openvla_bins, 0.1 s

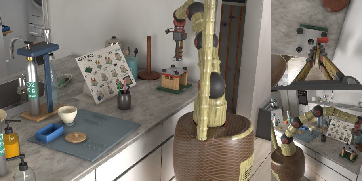R 274 -213 2710, 0 93 35, 40 -32 86, 4. Base. Camera 990, 0 -93 -36

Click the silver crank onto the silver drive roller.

138 126 145 128 138 132 0 128 128 128
